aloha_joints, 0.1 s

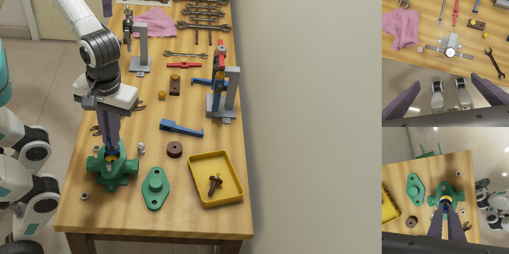R joints 142 -14 120 109 43 67 -121, 351 -449 136, 0 0 -100, -77 64 0, 11. L joints 126 7 -97 72 125 -98 66, 441 -4 237, 0 0 -100, 0 -100 0, 128. Torso joints 287. Base. Camera 249 -1085 863, 30 62 -73, 93 -36 7
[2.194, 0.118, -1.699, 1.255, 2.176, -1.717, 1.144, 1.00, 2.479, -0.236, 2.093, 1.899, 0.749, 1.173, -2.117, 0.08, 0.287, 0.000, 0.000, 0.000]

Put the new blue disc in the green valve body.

[2.195, 0.119, -1.699, 1.257, 2.176, -1.716, 1.145, 1.00, 2.465, -0.230, 2.107, 1.926, 0.766, 1.136, -2.134, 0.05, 0.287, 0.000, 0.000, 0.000]
